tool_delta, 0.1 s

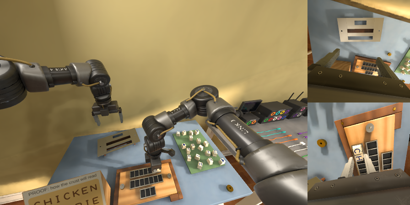R 3 591 284, 0 100 0, 19 0 -98, 31. L -240 395 421, 0 100 0, 98 0 19, 110. Base. Camera 658, 0 54 84, 100 0 0

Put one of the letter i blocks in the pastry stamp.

R530484478500500503500 L500500500 B500500500
